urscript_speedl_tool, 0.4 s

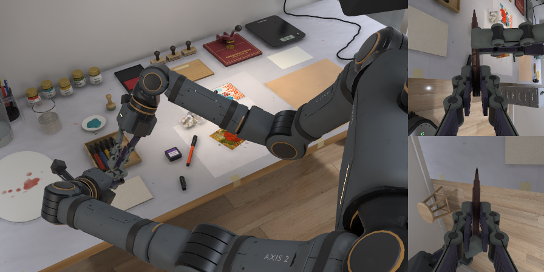R -247 775 801, -48 82 -30, 77 56 29, 9. L -236 776 749, 27 55 80, 52 -77 36, 9. Camera 975, -3 66 75, 100 5 0

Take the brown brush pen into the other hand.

speedl(in_tool([0.001, -0.001, 0.000, 0.00, -0.01, 0.00]), a=5) # right
rq_move(183) # right
speedl(in_tool([0.000, 0.000, 0.000, 0.00, 0.00, 0.00]), a=5) # left
rq_move(254) # left
